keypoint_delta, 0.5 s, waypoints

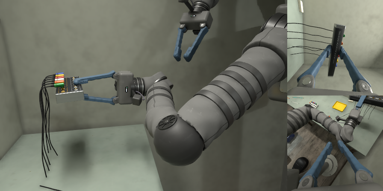R 121 101 787, -40 76 -50, -78 0 63, 20. L -201 172 696, -95 -9 -28, 9 -100 2, 24. Camera 417, -1 28 96, 100 5 0

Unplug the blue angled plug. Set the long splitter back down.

R500500500 L520522512501524493505476494
